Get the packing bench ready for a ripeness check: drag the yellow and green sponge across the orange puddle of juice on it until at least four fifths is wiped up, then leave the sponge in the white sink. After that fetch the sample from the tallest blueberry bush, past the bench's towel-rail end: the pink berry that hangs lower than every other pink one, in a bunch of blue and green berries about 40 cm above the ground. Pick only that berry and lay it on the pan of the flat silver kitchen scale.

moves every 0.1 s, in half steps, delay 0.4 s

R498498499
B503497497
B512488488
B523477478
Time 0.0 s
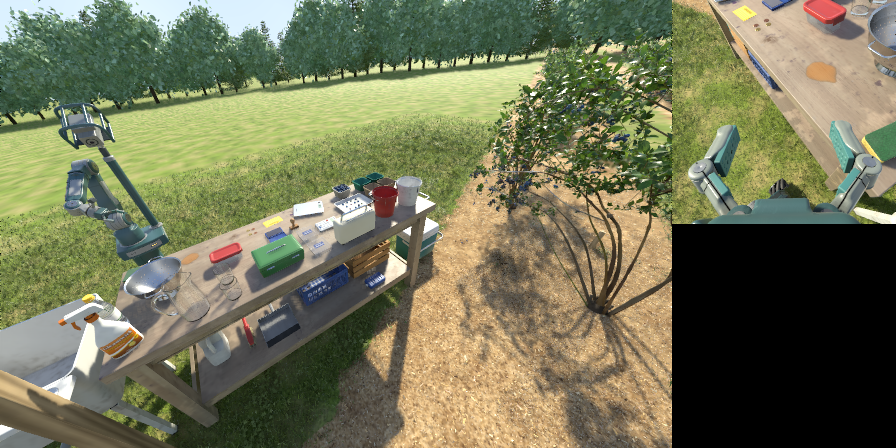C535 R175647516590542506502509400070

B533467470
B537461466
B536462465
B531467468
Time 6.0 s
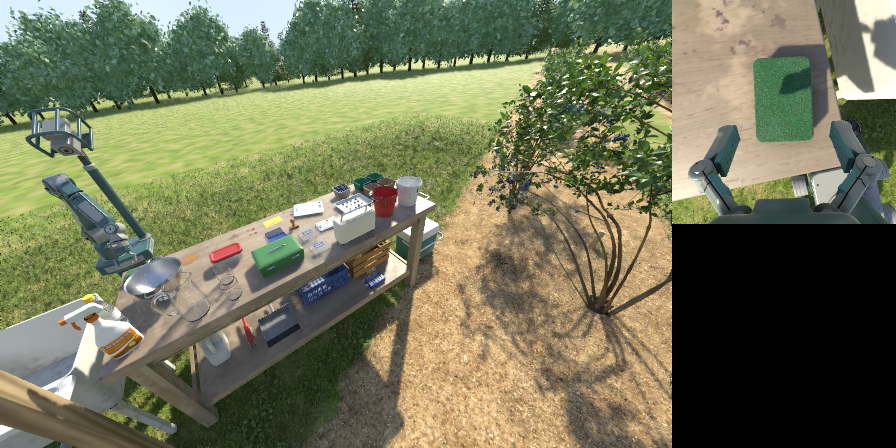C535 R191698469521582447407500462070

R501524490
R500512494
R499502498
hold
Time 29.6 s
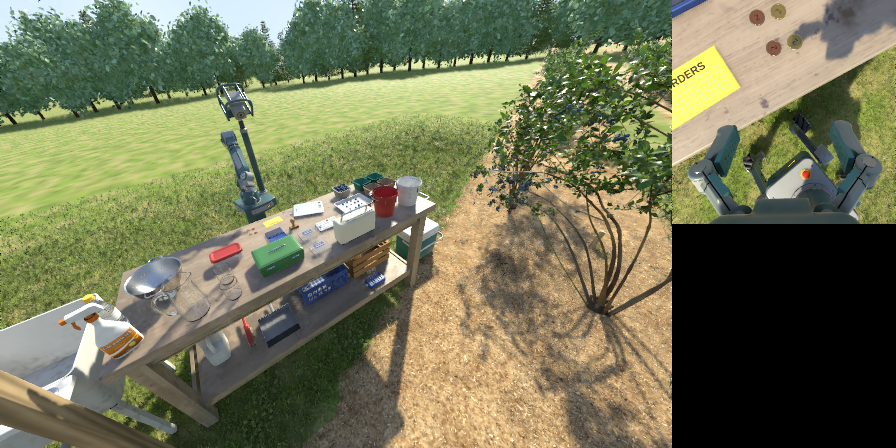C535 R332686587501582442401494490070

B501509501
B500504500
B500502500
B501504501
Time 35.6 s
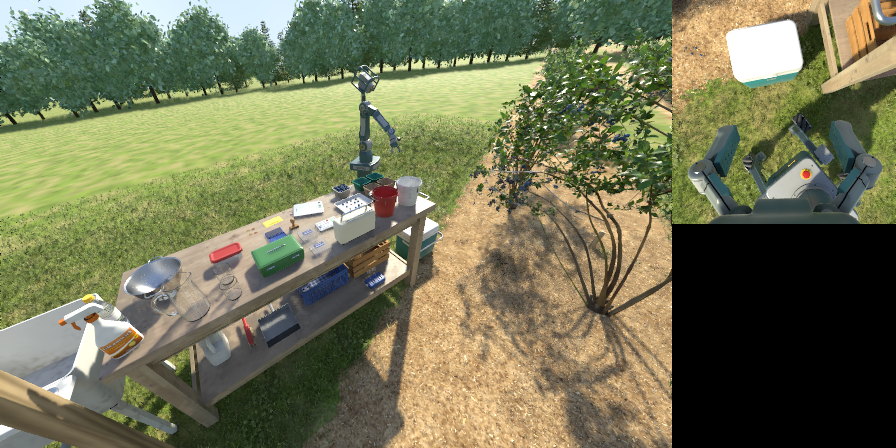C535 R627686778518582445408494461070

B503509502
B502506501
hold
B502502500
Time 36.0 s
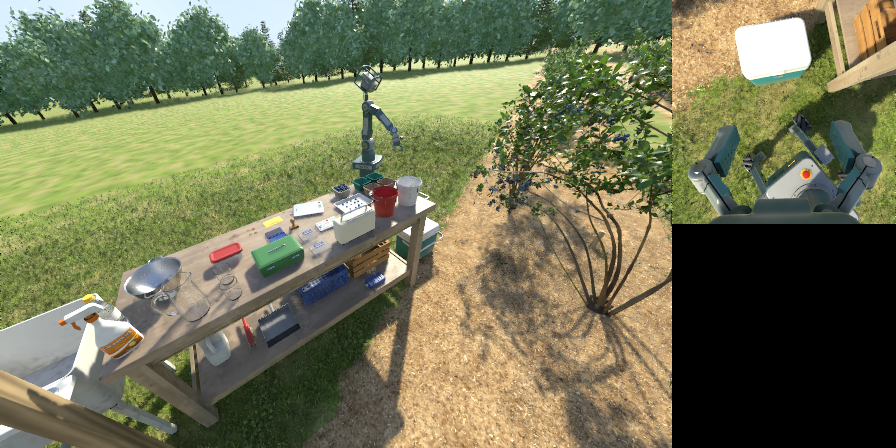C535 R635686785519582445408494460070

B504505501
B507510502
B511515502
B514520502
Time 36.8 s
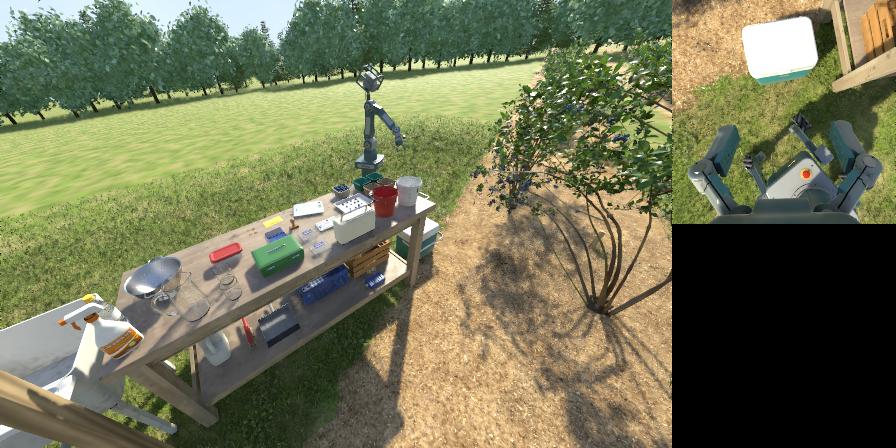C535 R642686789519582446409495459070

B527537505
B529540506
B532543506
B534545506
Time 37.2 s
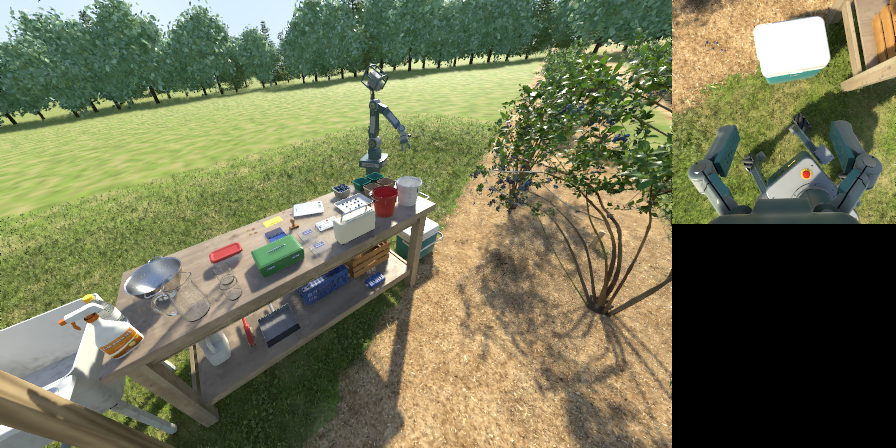C535 R657686796520582446409495458070

B536548507
B537550508
B539552508
B540554507
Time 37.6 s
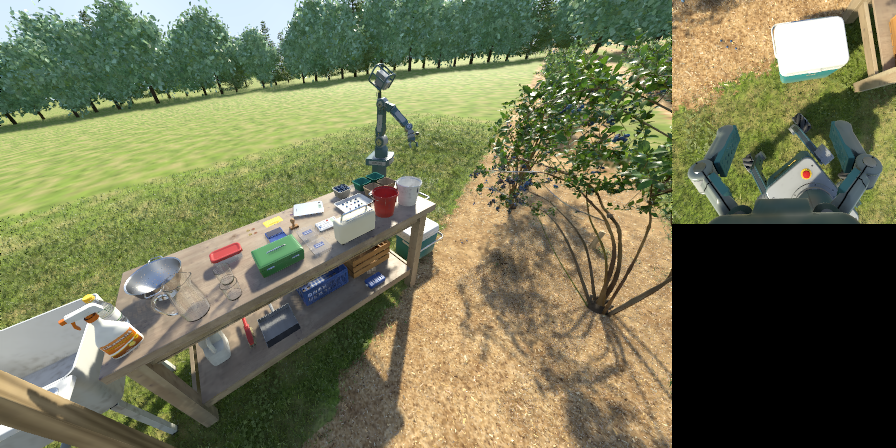C535 R678686807521582446410495457070

B541556508
B542558508
B543559508
B544559508
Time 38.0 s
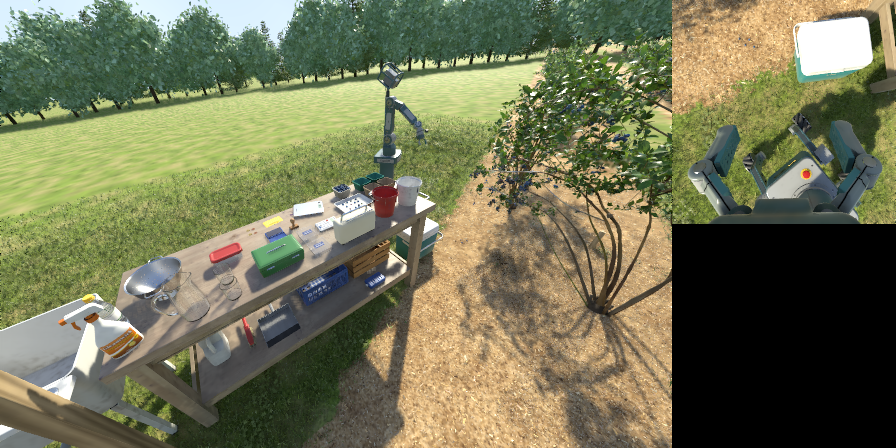C535 R705686821522582447411495455070

B544559509
B543559509
B543559509
B543558508
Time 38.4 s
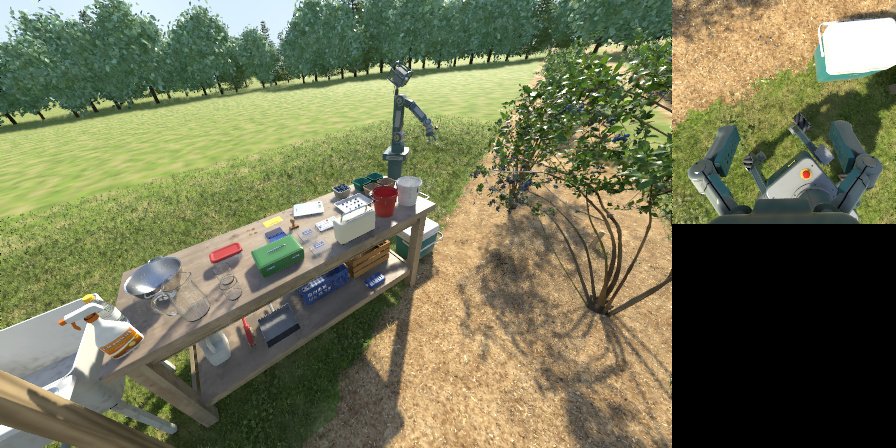C535 R735686838523582447412495453070

B543558508
B542557508
B541555508
B540553508
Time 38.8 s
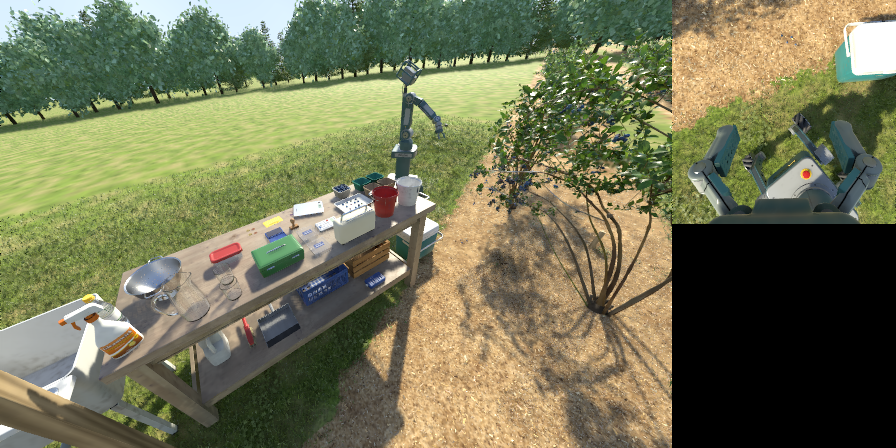C535 R765686856525582448413495450070

B538552507
B536550507
B535547507
B533545507
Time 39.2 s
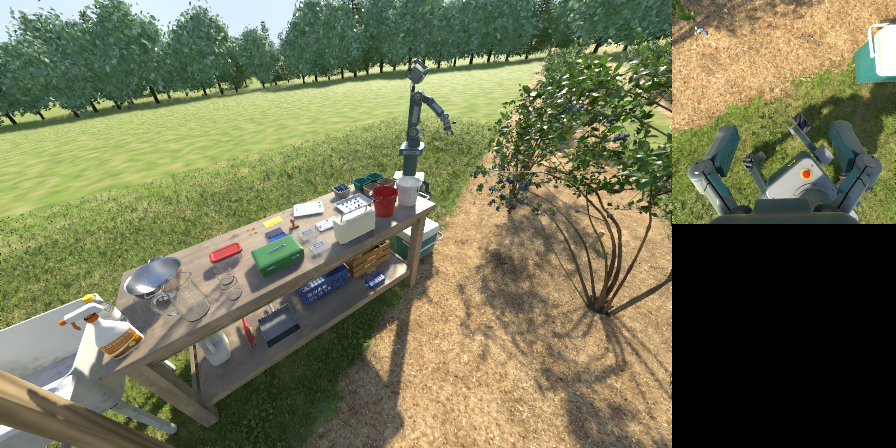C535 R794686874526582449415494448070

B531542506
B529539505
B526535505
B524531505
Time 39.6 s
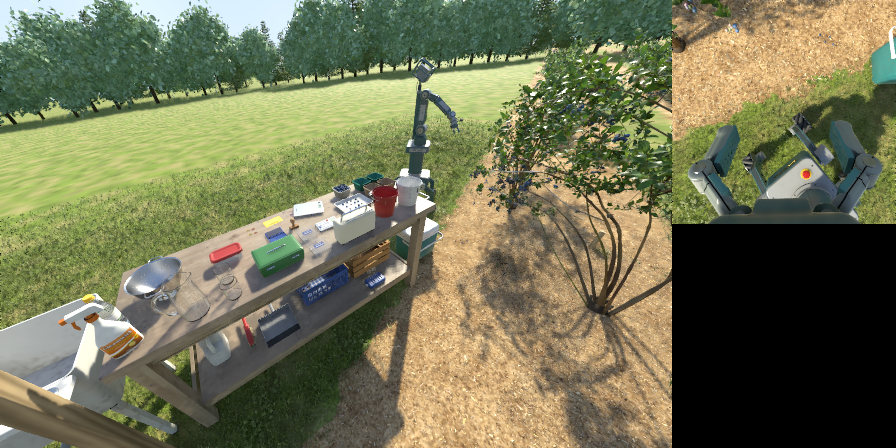C535 R818686890527582449416494446070

B521528504
B518525503
B515521503
B513517503
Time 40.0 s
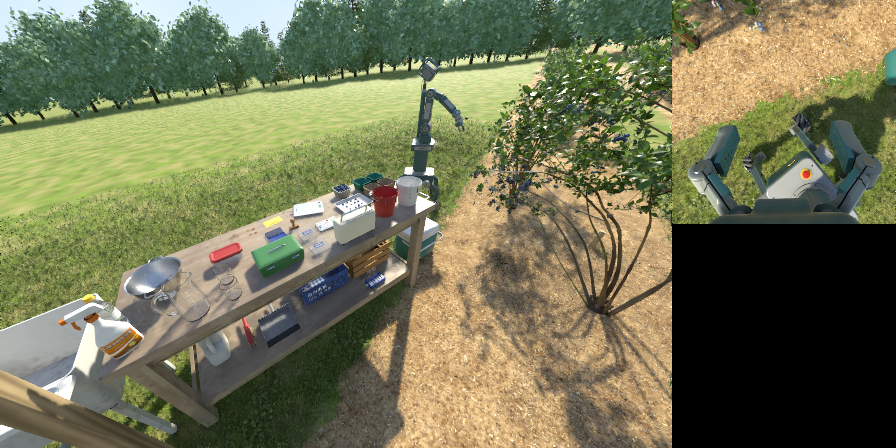C535 R836686903528582450417494445070

B510512502
B506508501
B503504500
hold
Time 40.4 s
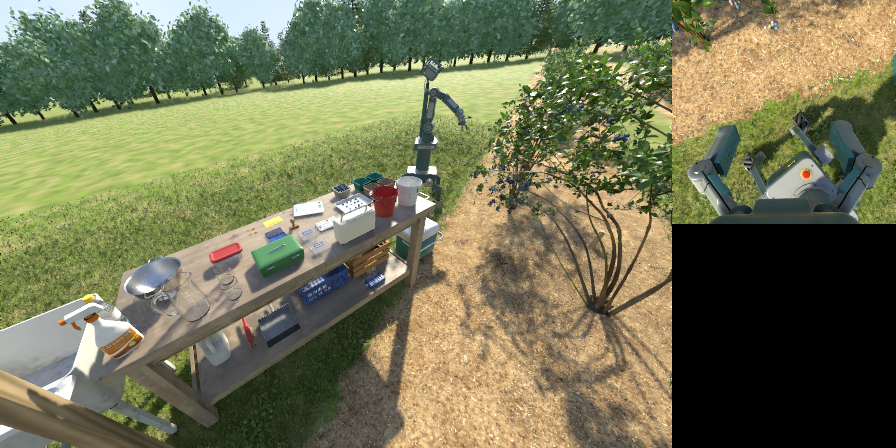C535 R848686911528582450417494444070

hold
hold
hold
hold
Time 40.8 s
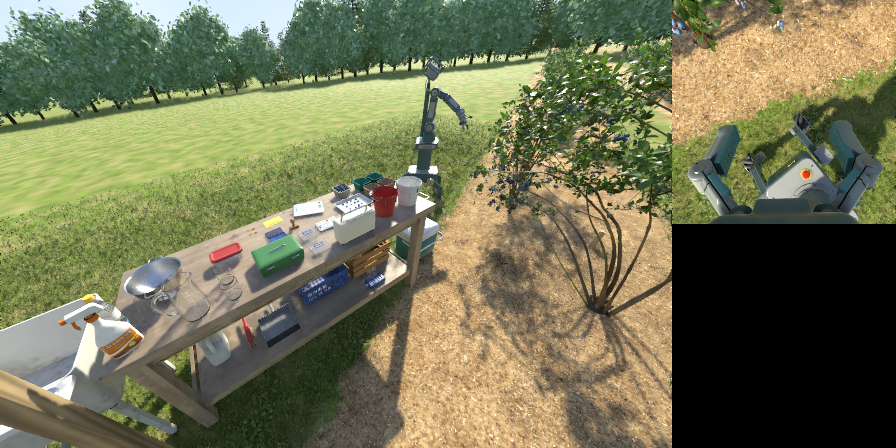C535 R851686914529582450417494444070

R492506498501498504496
R484516497501494513484
R476530497500488521500
R466544494500482529480
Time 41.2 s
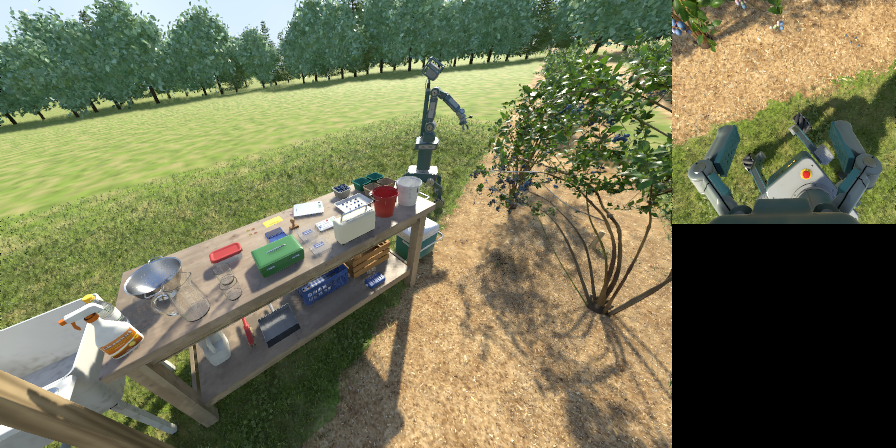C535 R851686913529582450417495444070

R455560491499478539500
R446570491499474546492
R442576492502470551500
R440576491503468553500
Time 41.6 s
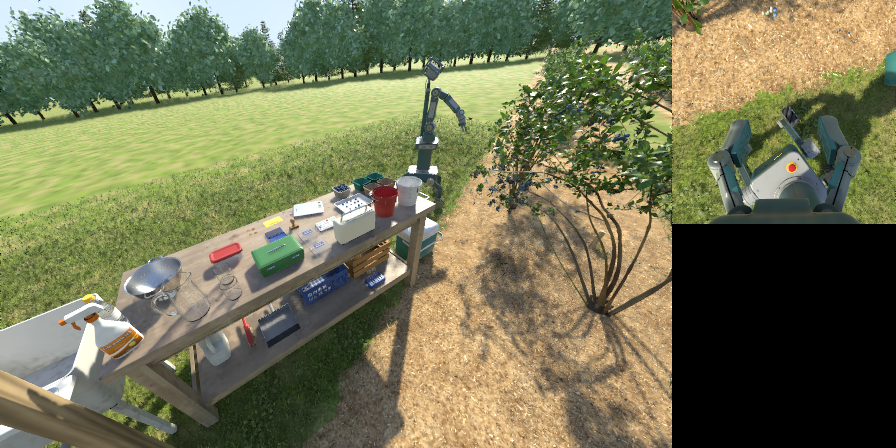C535 R847692913522585452423485438052

R442574492506466552500
R445570490508466550500
R447566489509466548500
R449564489511464547500
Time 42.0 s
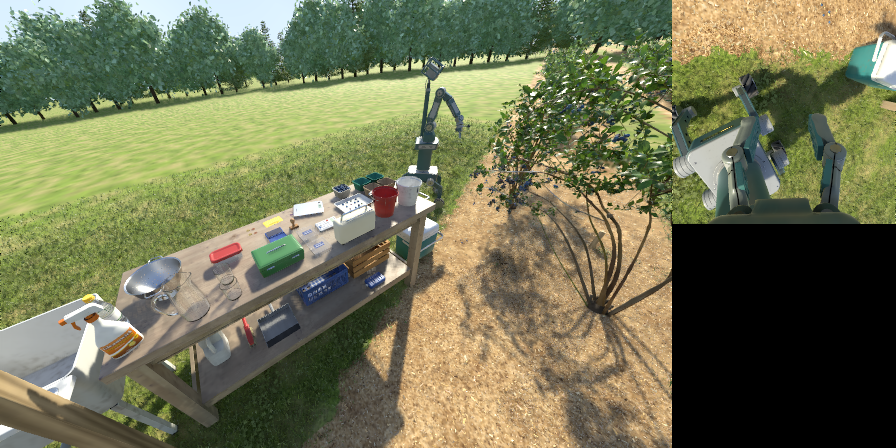C535 R836708911500589455447462424040

R451562488513462548500
R456562487514462546500
R458562486516462544500
R461562484518462545500
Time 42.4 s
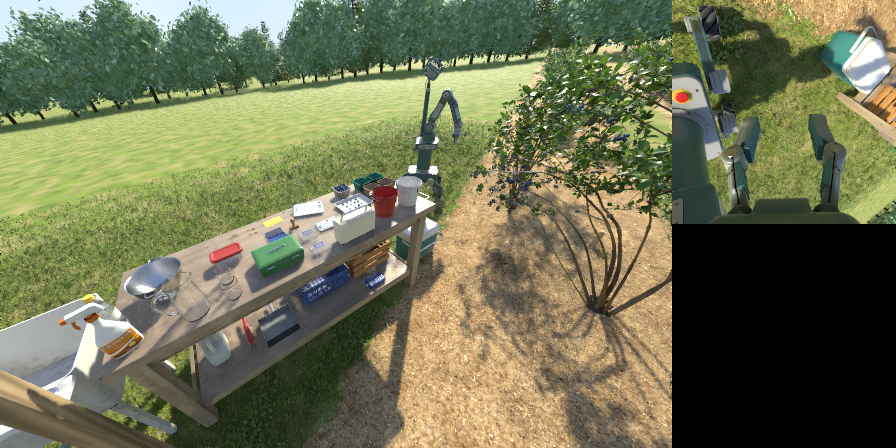C535 R824724909478588459485455412040

R464562481519460543500
R469562478519458541500
R474564476520458539500
R476566474522458538500
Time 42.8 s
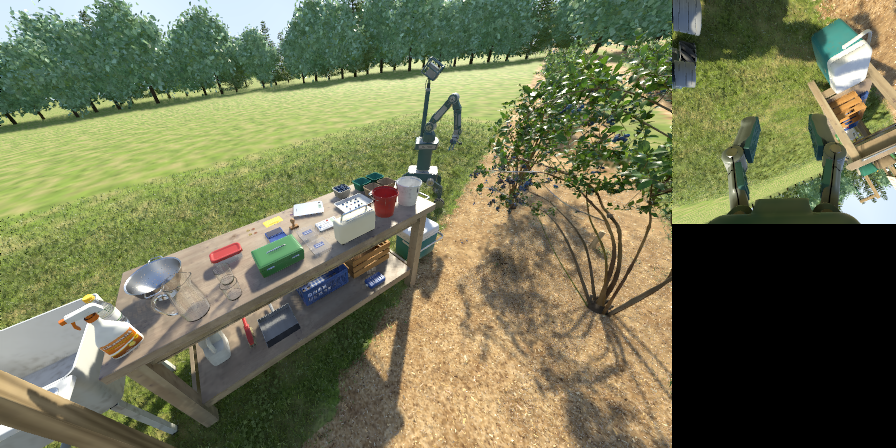C535 R814739906460582460526469409040

R479568471522458538500
R485570466520456537500
R490574464521454535500
R492578462521454535500
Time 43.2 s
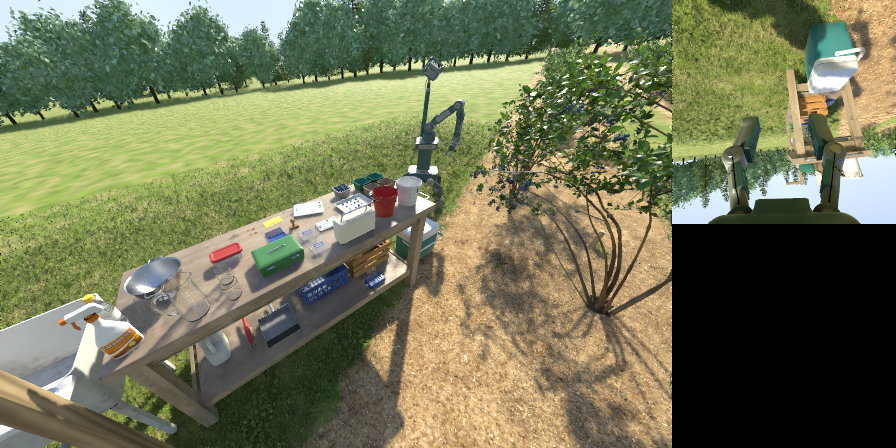C535 R807754902448574458560496420040

R497580460519454535500
R503584455518452532500
R508586452518452532500
R513588449515452534500
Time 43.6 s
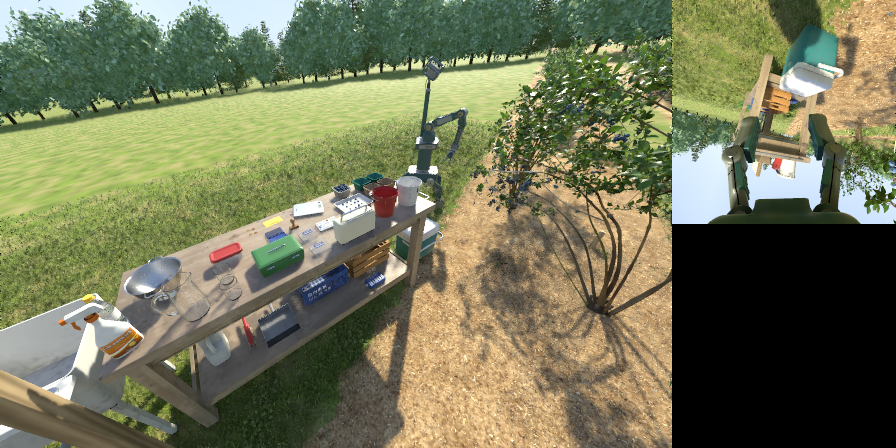C535 R804771894444567452580528446040

R516590446511450532500
R519592443509448534500
R525590441505450535500
R528590439501450534500
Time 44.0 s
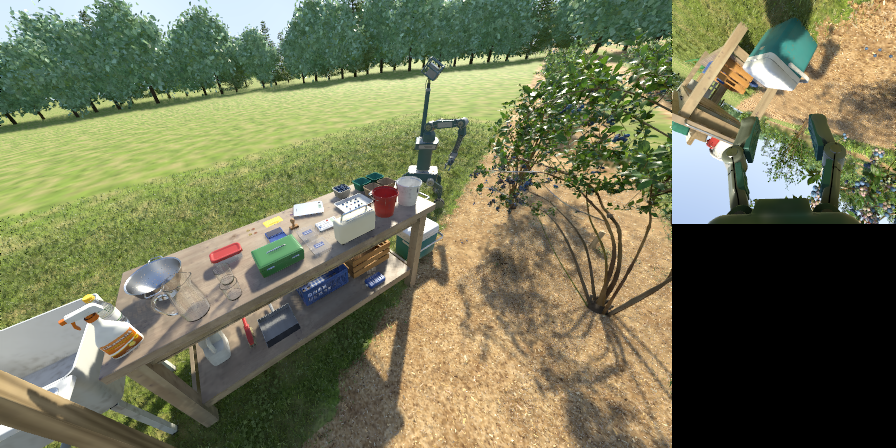C535 R804791884446560441581555482040

R532586440497452532500
R531578442493454531500
R529564450490460526500
R526548462489468522500
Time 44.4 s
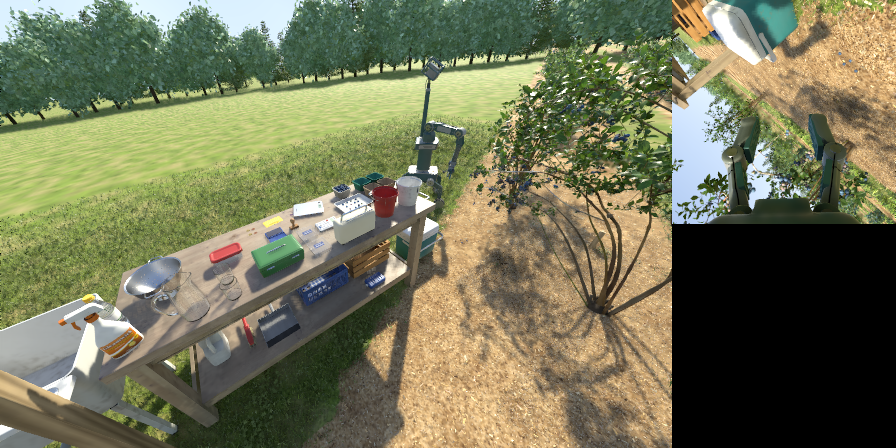C535 R808812871457551426564575515040

R519532472492478514500
R512518481495486509500
R507506490
hold
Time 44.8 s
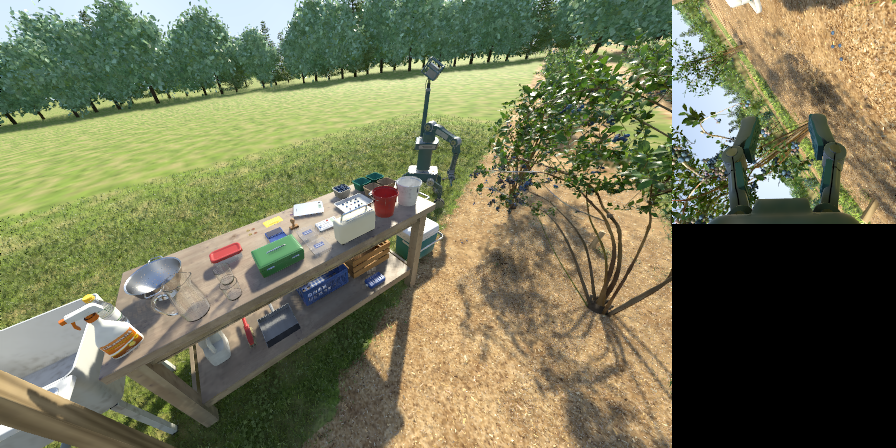C535 R814829860472539412538588527040

hold
hold
hold
B501498500
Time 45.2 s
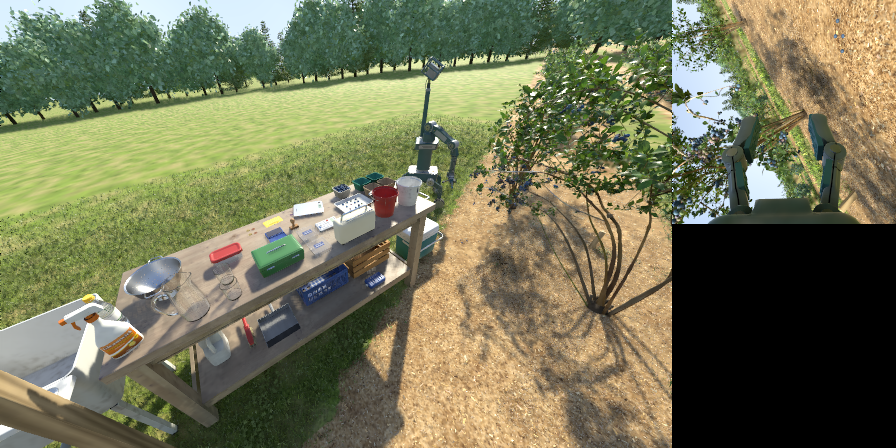C535 R816833857478535409530591528040

B506495500
B513490500
B520485500
B526479499
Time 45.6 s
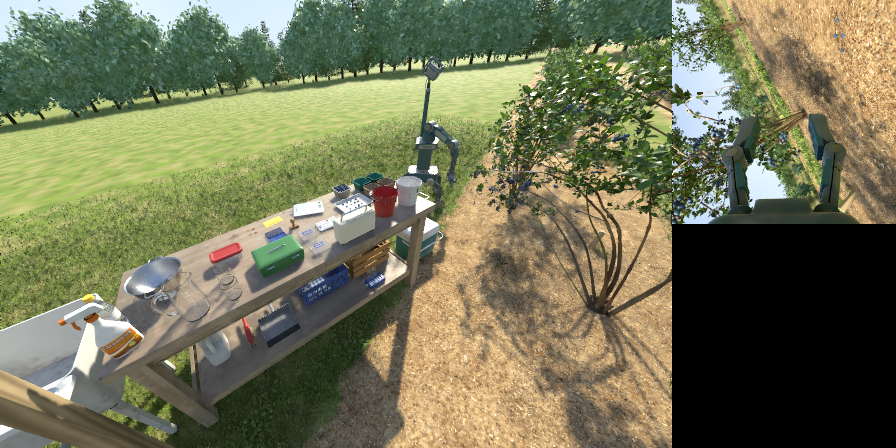C535 R816833857478535409530591528040

B531475499
B537471499
B542467500
B546464500
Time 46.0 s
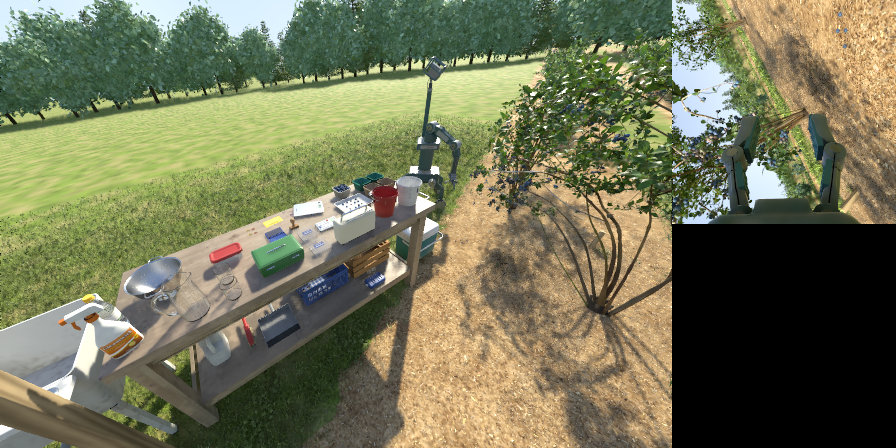C535 R821833850478535409530591528040

B548462499
B551460499
B553458499
B555457499
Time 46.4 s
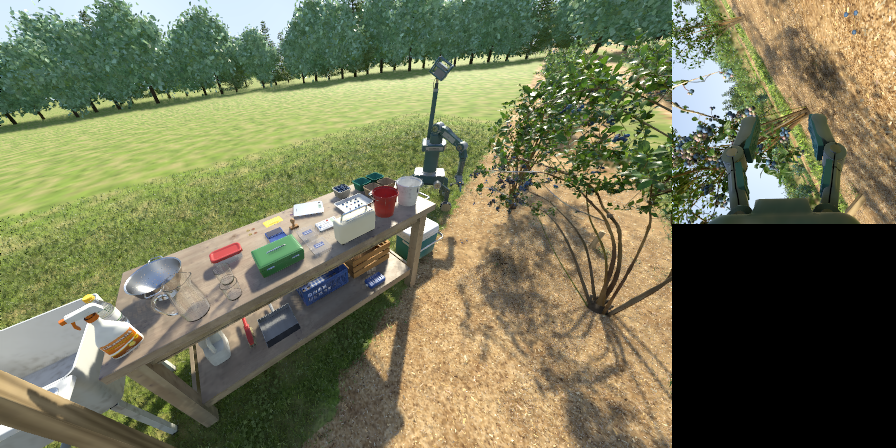C535 R832833832478535409530591528040

B555457499
B554458499
B553459499
B551460499
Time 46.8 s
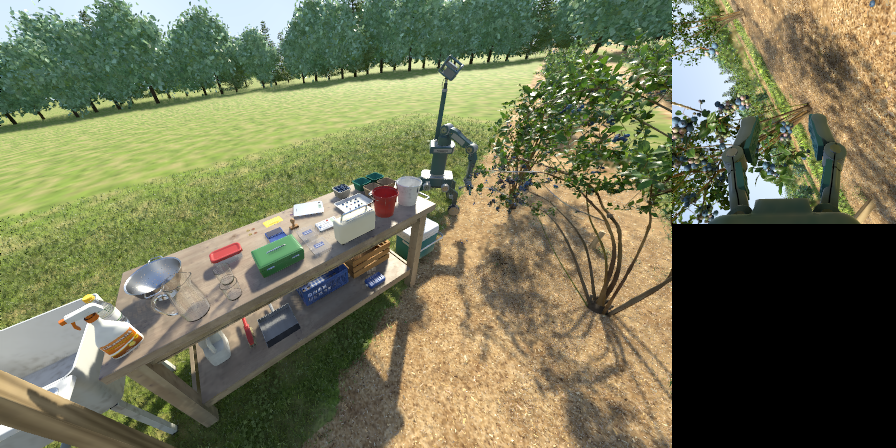C535 R848833807477535409530591528040

B548462499
B544465499
B540469499
B535473499
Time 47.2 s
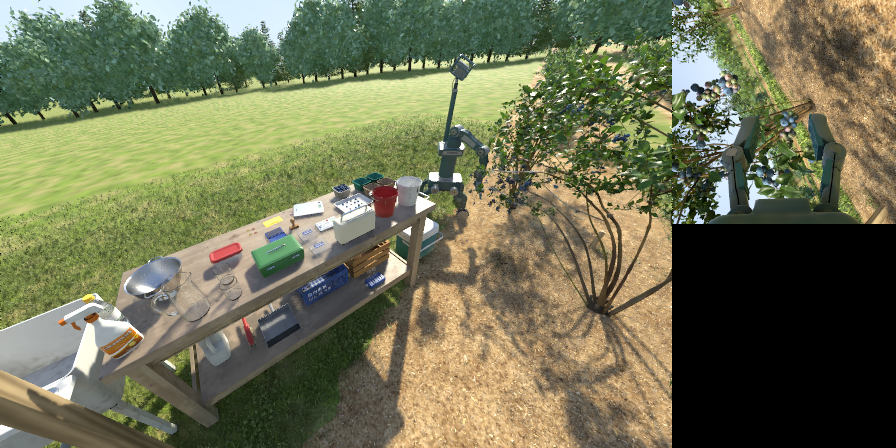C535 R864833782477535409530591528040

B529477500
B524481500
B518486500
B511491500
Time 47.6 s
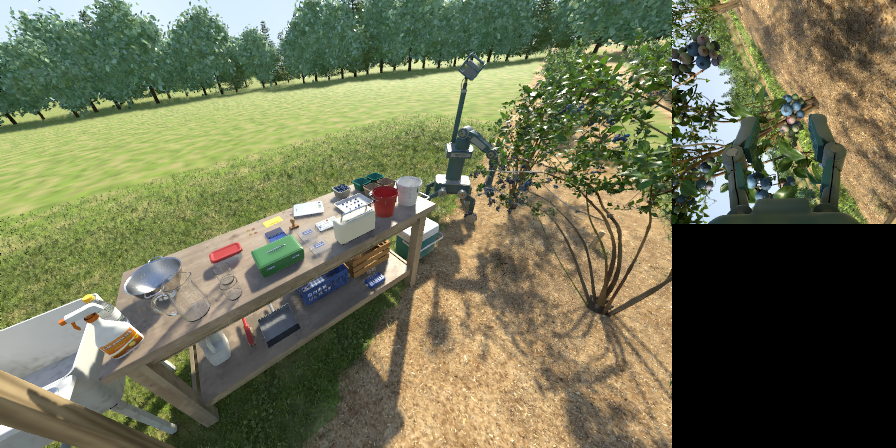C535 R876833761477535409530591528040

hold
hold
hold
hold
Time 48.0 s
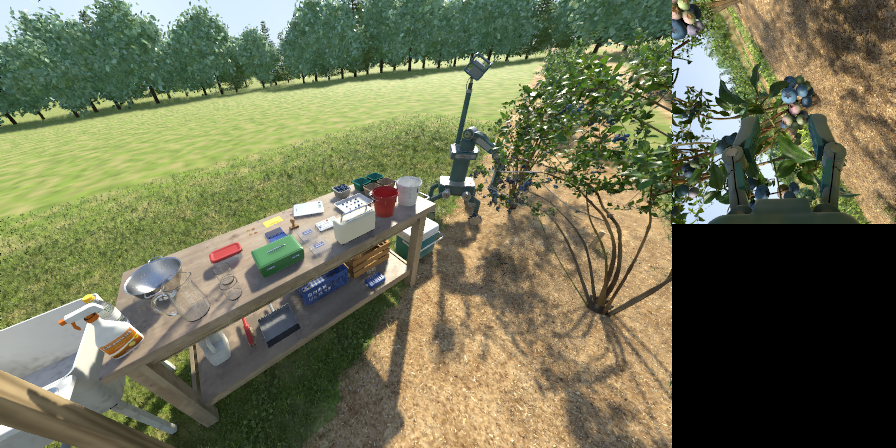C535 R883833751477535409530591528040

hold
R501504496501506502486
R503510490503510505479
R504512485505512506500
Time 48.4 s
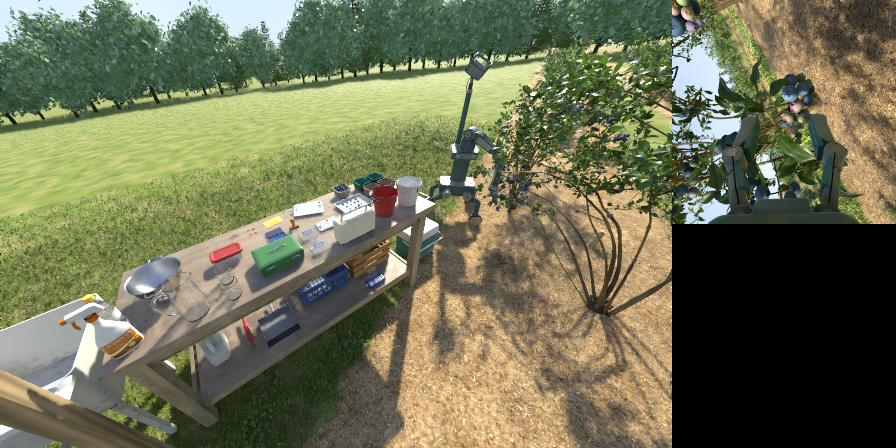C535 R883833751477535409530591527040

R504514480505514506500
R499512481
R497508482
R496504484
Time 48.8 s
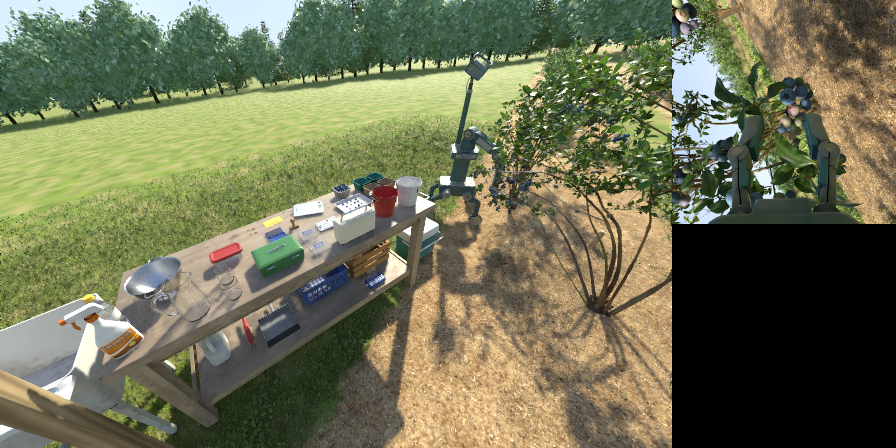C535 R883835749471536411529592527026

R497502489500500500500
R497500495
hold
hold
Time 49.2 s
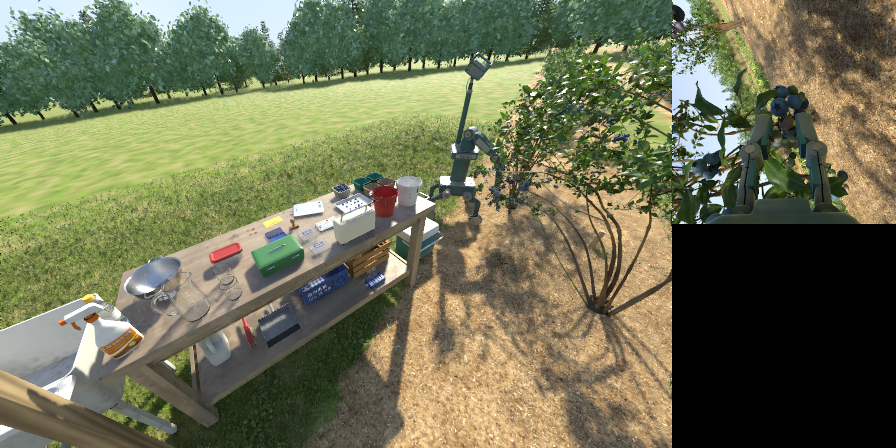C535 R883838744466537413529592527019

hold
hold
R499496502
R499496504
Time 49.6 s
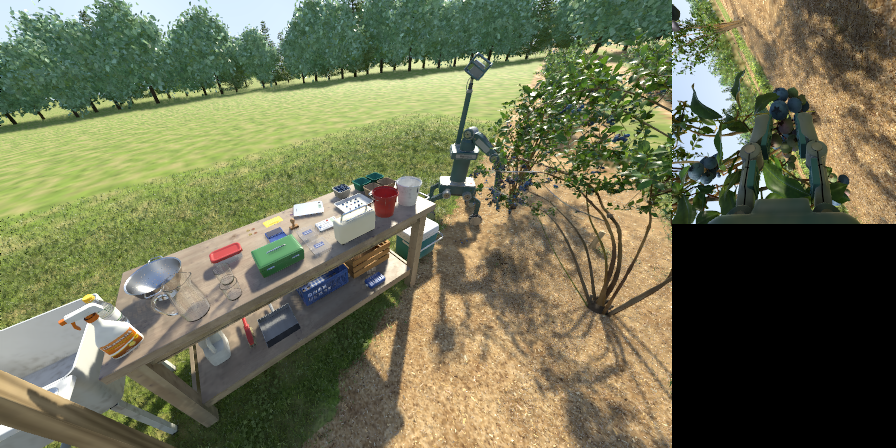C535 R883838743466537413529592527019

hold
hold
hold
R501498498500500500496
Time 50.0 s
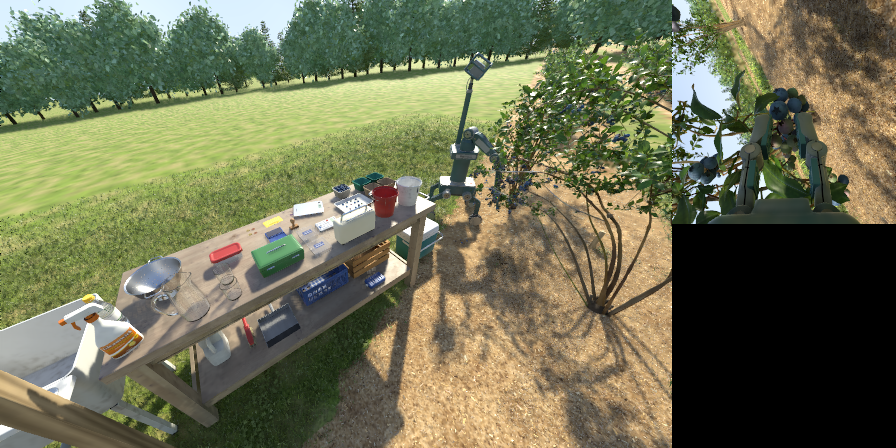C535 R883838743466537413529592527019

R501498496
R501500496
R501500498
R501498496
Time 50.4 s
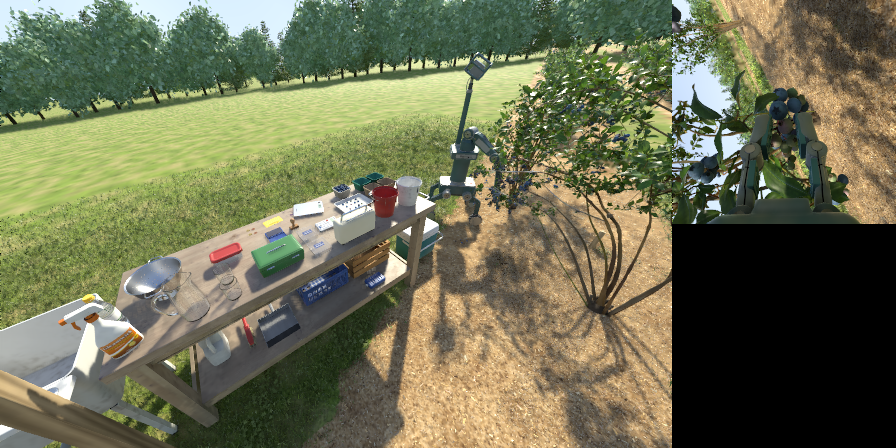C535 R883838744466537413529592527019

R501498496
R501498498
hold
hold
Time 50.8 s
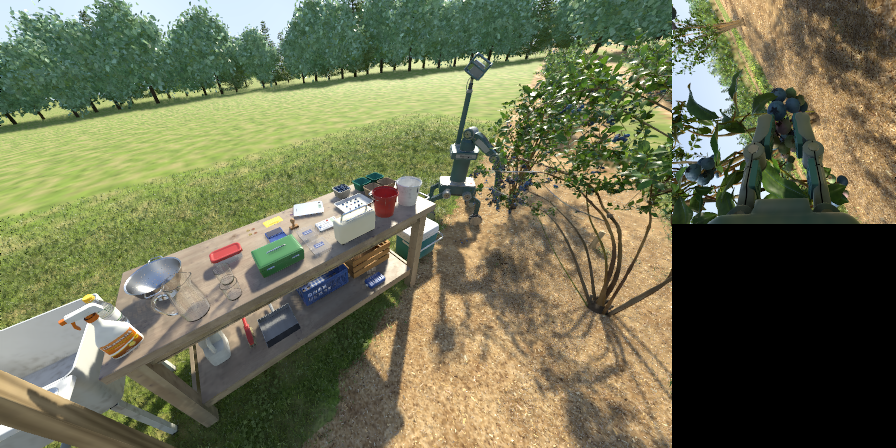C535 R884839743466537413529592528015

hold
hold
R499498498
R499498498501500498500
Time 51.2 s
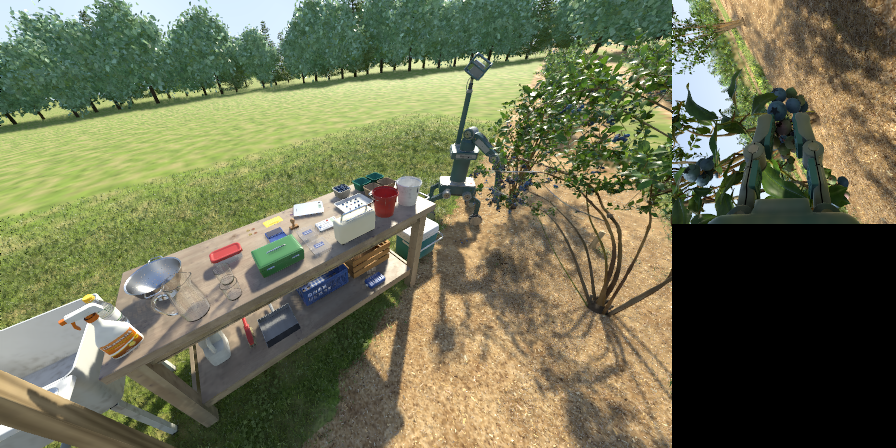C535 R884839742466537413529592528015

hold
R500496500
hold
hold
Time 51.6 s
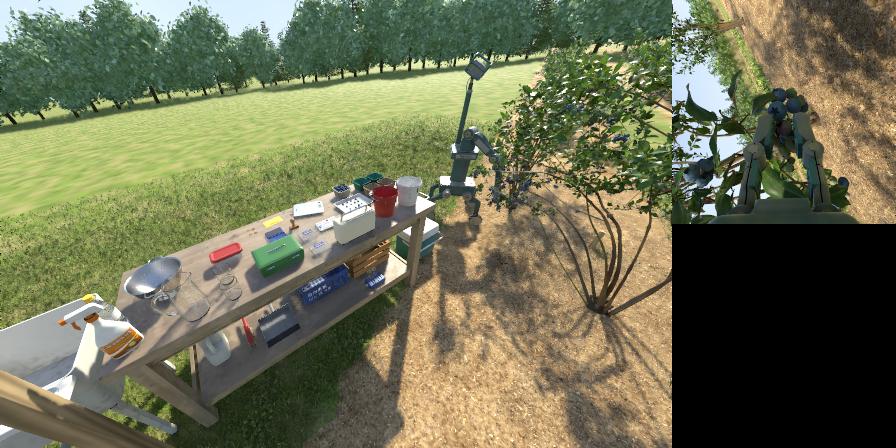C535 R884839742466537413529592528015

R500496500502500501500
R498496499
R498498501
hold
